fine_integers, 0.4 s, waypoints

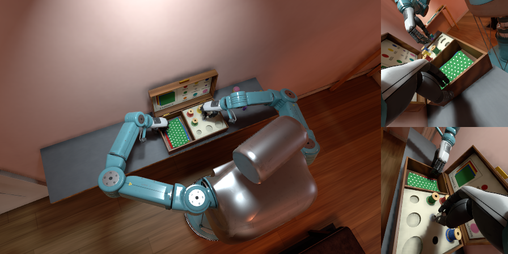R 446 -16 120, 0 0 -100, 63 78 0, 10, tips 15 33 125, 21 57 126, 4 58 125. L 477 234 66, 1 0 -100, -2 100 0, 23, tips 15 -28 124, 21 -66 126, 4 -66 126. Base. Camera 69 347 1136, 32 -23 -92, -40 -91 9
44568,-1638,11952,10465,29608,38,986,1540,3302,12458,2145,5738,12561,397,5838,12549,47687,23385,6624,-317,31361,1,2280,1531,-2795,12444,2101,-6564,12594,355,-6588,12561,0,0,0

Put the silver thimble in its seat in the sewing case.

44878,-930,9735,10432,29648,31,0,1604,4238,12158,2058,5141,12350,444,5498,12387,47654,23379,6619,-320,31362,-7,2268,1525,-2720,12444,2097,-6558,12596,358,-6596,12558,-1,-49,1
